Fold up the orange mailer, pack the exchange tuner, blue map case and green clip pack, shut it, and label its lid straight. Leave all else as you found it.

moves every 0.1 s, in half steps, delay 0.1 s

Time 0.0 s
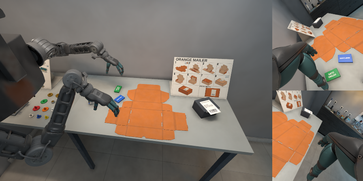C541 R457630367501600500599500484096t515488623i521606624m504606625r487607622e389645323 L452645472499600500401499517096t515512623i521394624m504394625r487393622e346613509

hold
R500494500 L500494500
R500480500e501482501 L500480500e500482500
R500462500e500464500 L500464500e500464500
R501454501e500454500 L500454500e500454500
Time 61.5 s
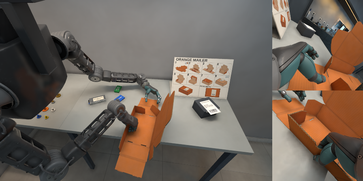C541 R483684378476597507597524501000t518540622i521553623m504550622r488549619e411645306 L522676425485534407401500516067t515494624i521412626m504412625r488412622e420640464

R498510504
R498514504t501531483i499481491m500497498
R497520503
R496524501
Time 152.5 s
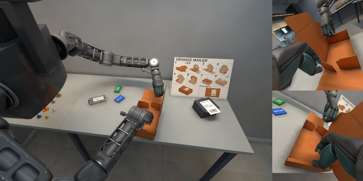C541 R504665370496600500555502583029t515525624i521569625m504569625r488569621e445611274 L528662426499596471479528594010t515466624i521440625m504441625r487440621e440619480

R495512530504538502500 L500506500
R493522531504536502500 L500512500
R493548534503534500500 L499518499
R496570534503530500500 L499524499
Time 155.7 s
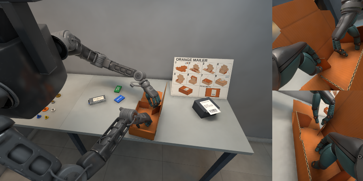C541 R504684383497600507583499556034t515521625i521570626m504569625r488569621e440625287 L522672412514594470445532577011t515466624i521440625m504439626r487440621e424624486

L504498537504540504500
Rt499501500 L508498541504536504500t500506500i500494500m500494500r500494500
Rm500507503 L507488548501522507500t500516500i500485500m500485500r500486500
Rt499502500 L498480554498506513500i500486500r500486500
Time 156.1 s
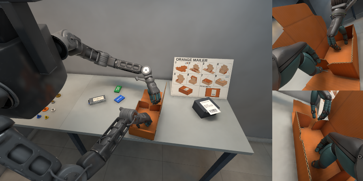C541 R504684383497600507583499556033t515521625i521569626m504570626r488569621e440625287 L523672419504595469463530588017t515469624i521437625m504436626r487437621e430622484

Rt499502500 L484478550496490520500
Rt499503499 L470480541493476522500t500502500i500498500m500499500r500497500
Rt499504499 L462484535492470524500t500512500i500488500m500489500r500488500
L463486534489470521500t500513500i500486500m500487500r500486500
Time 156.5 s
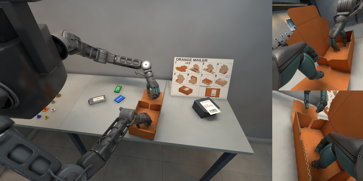C541 R503684383497600507583498556032t515523625i521569626m504570626r488569621e440625287 L518667430493594465448526581044t515483625i521423626m504423626r487423622e426617491

Rt500503499m501506503 L465492533485472519500
Rt500504499 L461500531482472519500
L459504530482470519500t500502500i500499500
Rm500507503 L459506530481470518500
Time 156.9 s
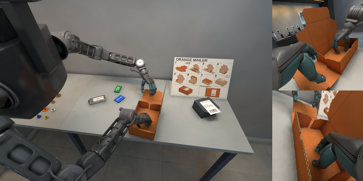C541 R504684383498600507583498556028t515526624i521569626m505569625r488569621e440625287 L510665436489588453429526565067t515494624i521412625m504412626r487411622e415614497

L461506528480472516500
L459508527480472516500
Rt501500500 L459508527480472516500
Rt501499500m499507503 L458508528480472516500
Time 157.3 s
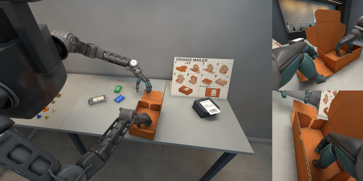C541 R504684383498600507583498556028t515527624i521569626m504569625r488569621e440625287 L503666441490579439414524545068t515495625i521412625m504412626r487411622e403612501

L458508528480472516500
L459508527480472516500
Rt500498500 L462514530480472516500
L465522530477474513500
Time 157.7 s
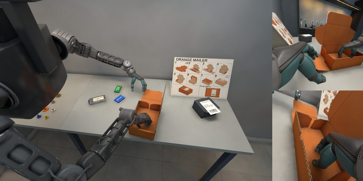C541 R504684383498600507583498556028t515526624i521569626m504569625r488569621e440625287 L495667447496568427404518523068t515495625i521412625m504412626r487411622e391611501

Rt500498501 L473538533474474510500e456532470
L483552535472476505500e468550456
L490562539470476500500
Rt501497501 L493564534472478499500
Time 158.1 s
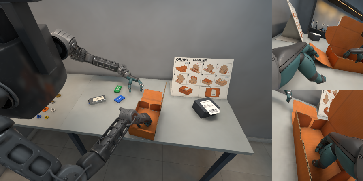C541 R504684383498600507583498556028t515526624i521569626m504569625r488569621e440625287 L492676454507552415401516501068t515495625i521412625m504412626r487411622e383621492

L496544520483486499500
Rm500506504
L499502501500500500500
Rt500496501
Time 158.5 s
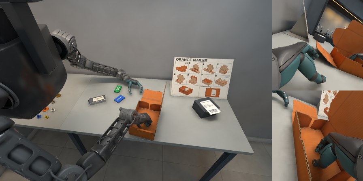C541 R504684383498600507583498556028t515526624i521569626m504569625r488569621e440625287 L492681457513545412402517494068t515495625i521412625m504412626r487411622e383626487

hold
Rm500507503 L497500500
hold
L496500501
Rt500496500
hold
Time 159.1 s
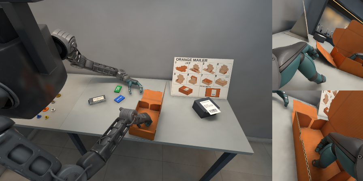C541 R504684383498600507583498556029t515525625i521569626m504569625r488569621e440625287 L492681457513545412402516494068t515495625i521412625m504412626r487411622e383626487

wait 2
Rm500508503
Rt500498500 L510500496
L534502487
Rt500498500 L554502482501502499500
